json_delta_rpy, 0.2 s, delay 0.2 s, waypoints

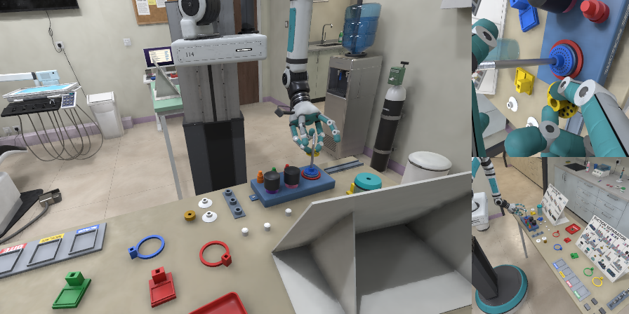R 408 304 960, 71 3 -71, -59 57 -57, 63, tips 0 -84 146, 13 -5 148, -13 -17 93, -9 11 148, -75 -24 147. Base. Camera 1064 8 1319, -87 7 -48, 12 99 -7

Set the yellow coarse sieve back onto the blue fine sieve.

{"arm": {"position": {"x": 1.5, "y": -3.0, "z": 46.6}, "rotation": {"roll": 0.0, "pitch": 0.0, "yaw": 21.7}, "grip": 0.31, "thumb": {"thumb_x": 0.0, "thumb_y": -0.2, "thumb_z": 0.0}, "index": {"index_x": -7.4, "index_y": 4.6, "index_z": -3.9}, "middle": {"middle_x": 0.0, "middle_y": 0.1, "middle_z": 0.9}, "ring": {"ring_x": 5.9, "ring_y": -5.3, "ring_z": -3.7}, "little": {"little_x": -0.3, "little_y": 0.0, "little_z": 0.0}}}
